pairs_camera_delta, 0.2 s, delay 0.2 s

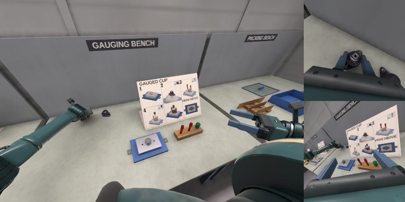R 318 64 396, -78 -23 58, 63 -23 74, 110. L -461 94 692, -42 20 89, 81 -35 46, 40. Base. Camera 1374, 0 -80 -60

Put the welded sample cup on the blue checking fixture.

R: position x=+0 y=+0 z=+0 | L: position x=+7 y=-32 z=-48 rotation rx=+0.1 ry=+0.0 rz=+0.0 grip=-10
